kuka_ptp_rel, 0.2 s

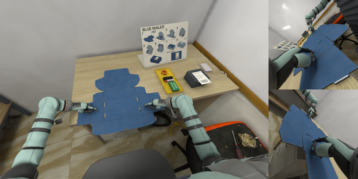R joints 4 17 3 101 84 -83 -36, 413 -212 -4, 13 20 -97, 54 80 24, 0, tips 28 66 80, 25 92 102, 5 34 53. L joints 24 23 -5 76 103 -96 -50, 466 183 -3, 3 -24 -97, -14 96 -25, 0, tips 28 -65 79, 24 -91 103, 5 -33 54. Torso joints 261. Base. Head -12 47. Camera 123 -16 620, 59 -14 -80, -21 -98 2

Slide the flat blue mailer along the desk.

R: PTP_REL {A1 -1.90, A2 0.27, A3 -0.37, A4 6.59, A5 -0.44, A6 -2.47, A7 1.40}
R: SET_index({index_x 0.0, index_y -0.9, index_z -0.1})
L: PTP_REL {A1 0.43, A2 0.12, A3 -1.18, A4 3.66, A5 -0.46, A6 0.05, A7 4.24}
